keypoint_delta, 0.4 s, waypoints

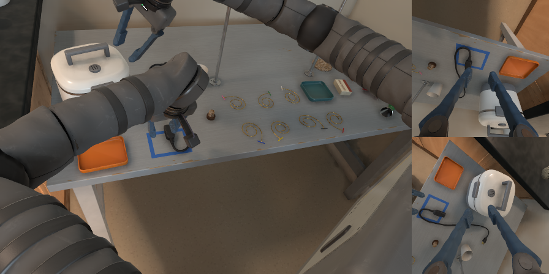R -143 417 630, -45 88 13, -75 -45 49, 37. L -42 561 503, -15 92 35, -92 -1 -39, 40. Camera 1473, 9 75 65, 99 -12 0

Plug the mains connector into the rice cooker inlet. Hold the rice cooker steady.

R408528516474485549510469571 L515572564498486536502487525
